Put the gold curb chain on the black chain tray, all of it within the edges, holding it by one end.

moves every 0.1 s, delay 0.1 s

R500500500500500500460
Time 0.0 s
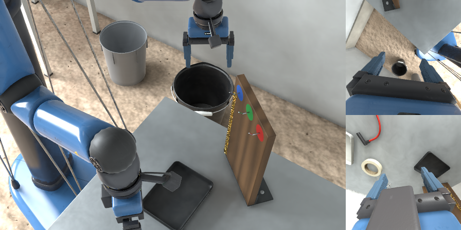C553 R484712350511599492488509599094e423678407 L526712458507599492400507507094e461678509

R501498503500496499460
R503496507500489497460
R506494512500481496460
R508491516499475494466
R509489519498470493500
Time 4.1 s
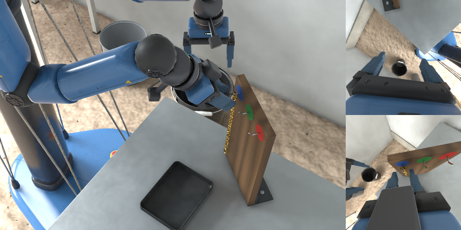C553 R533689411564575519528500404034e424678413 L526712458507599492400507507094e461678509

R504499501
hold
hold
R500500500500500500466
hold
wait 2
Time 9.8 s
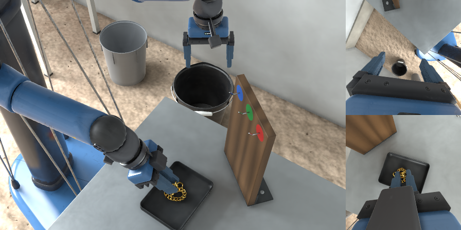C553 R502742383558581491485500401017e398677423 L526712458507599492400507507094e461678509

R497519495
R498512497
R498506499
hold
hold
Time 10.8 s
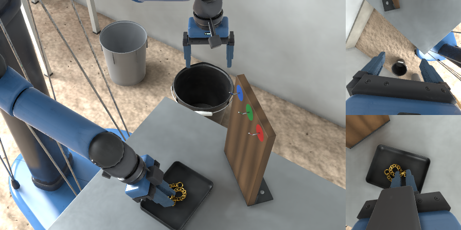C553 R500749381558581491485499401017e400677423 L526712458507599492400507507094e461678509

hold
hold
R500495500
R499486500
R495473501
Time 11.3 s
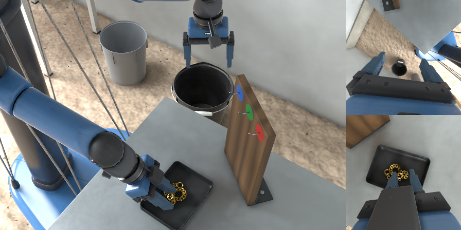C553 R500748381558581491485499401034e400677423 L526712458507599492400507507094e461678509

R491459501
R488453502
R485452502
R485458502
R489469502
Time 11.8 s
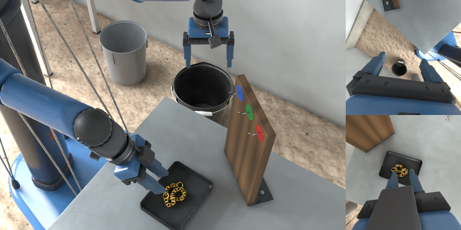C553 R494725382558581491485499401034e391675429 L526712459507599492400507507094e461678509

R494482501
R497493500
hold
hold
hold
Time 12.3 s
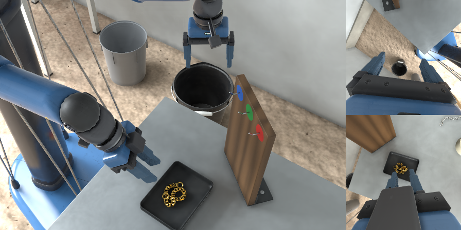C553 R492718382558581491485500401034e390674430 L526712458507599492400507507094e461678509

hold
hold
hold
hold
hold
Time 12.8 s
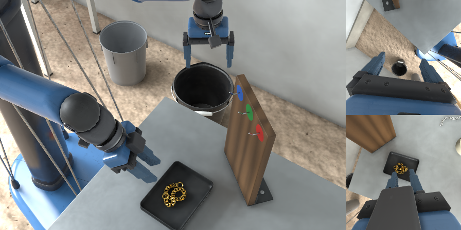C553 R492718382558581491485500401034e390674430 L526712458507599492400507507094e461678509

hold
hold
hold
hold
hold
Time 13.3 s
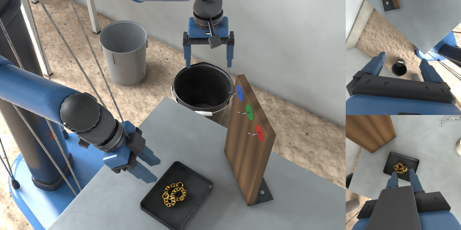C553 R492718382558581491485500401034e390674430 L526712458507599492400507507094e461678509

done
